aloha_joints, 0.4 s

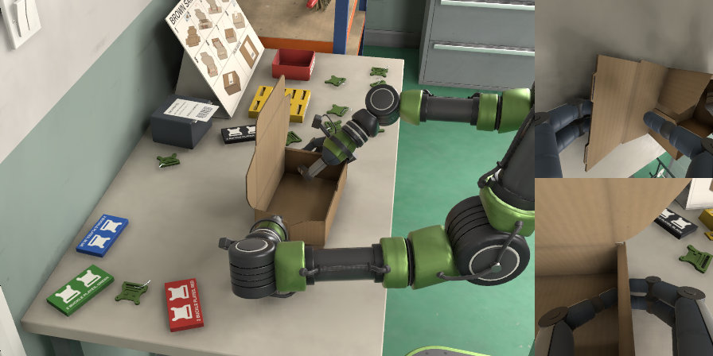R joints 1 -16 101 50 -52 50, 522 -168 21, 75 -6 -66, -1 -100 7, 5, tips 0 -12 129, 12 11 130, -12 10 130. L joints 14 6 80 70 -97 83, 499 145 21, 3 -51 -86, 7 -86 51, 46, tips 0 32 129, 12 -31 131, -12 -31 131. Torso joints 686. Base. Camera 278 985 868, 21 -77 -60, -97 -26 -1
[0.236, 0.111, 1.391, 1.217, -1.700, 1.457, 0.36, 0.000, 0.032, 0.129, 0.012, -0.031, 0.131, -0.012, -0.031, 0.131, 0.019, -0.273, 1.769, 0.874, -0.913, 0.869, 0.04, 0.000, -0.012, 0.129, 0.012, 0.011, 0.130, -0.012, 0.010, 0.130, 0.686, 0.000, 0.000, 0.000]

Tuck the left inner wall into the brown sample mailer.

[0.217, 0.058, 1.455, 1.362, -1.648, 1.443, 0.36, 0.000, 0.032, 0.130, 0.012, -0.030, 0.130, -0.012, -0.030, 0.130, 0.014, -0.279, 1.749, 0.898, -0.877, 0.826, 0.00, 0.000, -0.008, 0.127, 0.012, 0.008, 0.129, -0.012, 0.006, 0.128, 0.685, 0.000, 0.000, 0.000]
